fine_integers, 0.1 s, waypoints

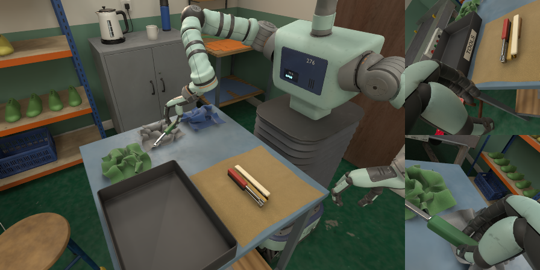R 565 -152 115, 24 15 -96, 56 -83 1, 11, tips 12 28 104, 17 52 105, 3 52 105. L 397 391 164, 0 -1 -100, -70 71 -1, 31, tips 13 -18 104, 17 -61 106, 4 -61 106. Base. Camera 829 481 576, -42 -68 -60, -85 53 -1
56451,-15185,11467,-29088,-8865,-4163,1064,1177,2846,10383,1710,5154,10455,292,5186,10475,39729,39120,16432,-11875,29059,-113,3086,1266,-1756,10441,1735,-6088,10561,351,-6115,10575,0,0,0

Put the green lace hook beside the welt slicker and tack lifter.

52165,-8152,11283,-26943,-13168,-3794,0,1380,4137,9895,1720,4364,10169,411,4695,10283,39794,39147,16384,-12017,28988,-48,3078,1256,-1764,10443,1741,-6101,10487,348,-6109,10579,-16,1,1
